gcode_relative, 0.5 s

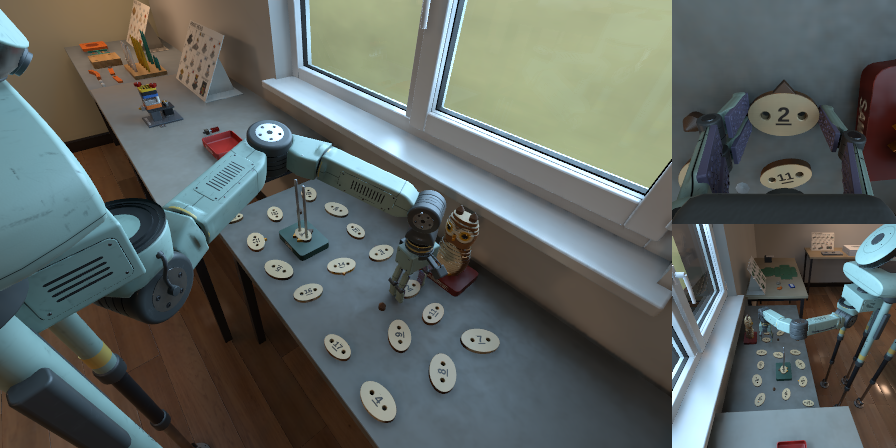R 711 -213 17, 0 0 -100, 96 -27 0, 68. Base. Camera 186 -438 697, 55 51 -66, 68 -73 1

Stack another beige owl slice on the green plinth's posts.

G91 G1 X-5.8 Y33.9 Z69.3 A-0.1 B-0.1 C-9.1 S60.6
